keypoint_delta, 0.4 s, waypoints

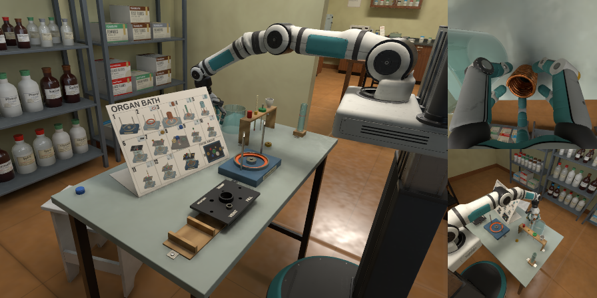R -31 500 1343, 23 97 10, -95 21 23, 65, tips 0 -41 147, 39 -13 146, 24 32 147, -24 33 147, -39 -13 146. Base. Camera 552, 2 43 90, 100 -5 0

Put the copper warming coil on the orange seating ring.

R502504502483506498502498492t500506499i492503499m495493499r504493499l508503499 B500500500
